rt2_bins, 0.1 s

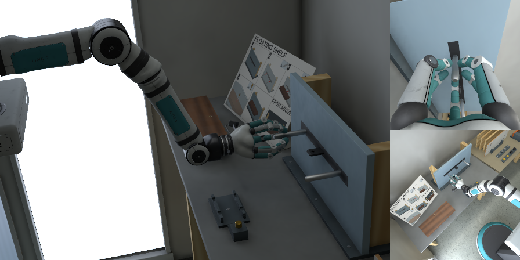R 861 32 170, 100 0 0, 0 -88 47, 30, tips 0 -23 147, 22 -7 147, 14 19 147, -13 19 146, -22 -7 147. Base. Camera 401 -1422 1002, 13 88 -46, 98 -19 -9

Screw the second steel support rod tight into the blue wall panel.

0 128 128 128 89 129 128 207 128 128 128 128 128 128 128 128 128 128 128 128 128 128 128 128 128 128
